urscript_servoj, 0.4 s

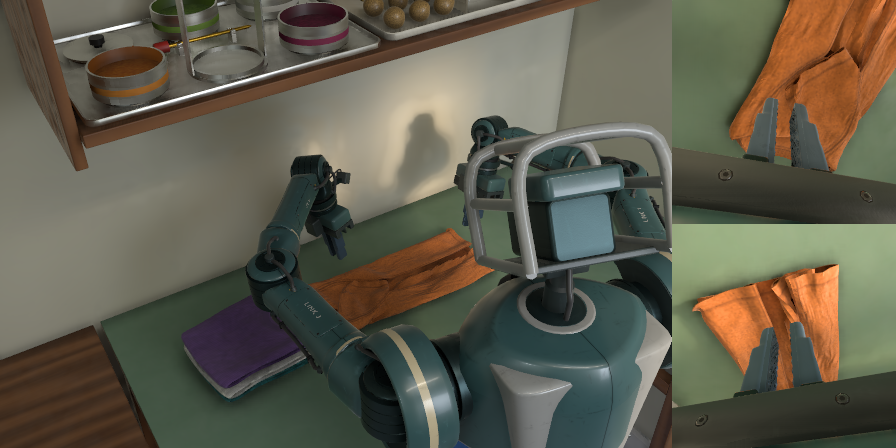R joints 91 30 -91 55 -73 93 -73, 577 -210 93, -15 23 -96, -98 -15 12, 13. L joints 89 17 -84 52 -83 90 -33, 597 98 100, -5 -21 -98, -93 -34 12, 13. Torso joints 312. Base. Camera -555 521 1075, 76 -28 -59, -37 -93 -4
servoj([1.5862, 0.5229, -1.5818, 0.9566, -1.2792, 1.6183, -1.2681]) # right
rq_move(225) # right
servoj([1.5541, 0.2902, -1.4636, 0.9109, -1.4431, 1.5625, -0.5845]) # left
rq_move(224) # left
set_torso([0.312])
set_base([0.000, 0.000, 0.0000])

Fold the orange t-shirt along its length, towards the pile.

servoj([1.5904, 0.5471, -1.5804, 1.0391, -1.2917, 1.6038, -1.2761]) # right
servoj([1.5562, 0.2968, -1.4692, 0.9440, -1.4553, 1.5421, -0.5010]) # left
set_base([0.000, 0.000, 0.0002])
